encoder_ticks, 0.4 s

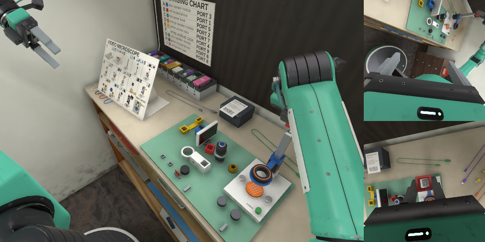R joints 105 75 -82 100 -103 89 42, 606 -523 289, 48 -15 -86, -31 -95 0, 32. L joints 104 57 -57 122 -55 80 -110, 405 145 406, 13 -64 -76, -17 -77 62, 110. Torso joints 587. Camera 132 -470 651, 62 40 -68, 52 -85 -3
3243,2900,1120,3191,879,3063,2523,32,3234,2702,1396,3441,1427,2962,797,110,587

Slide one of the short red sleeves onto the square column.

3217,2912,1112,3209,867,3037,2538,1,3234,2702,1396,3441,1427,2962,797,110,587
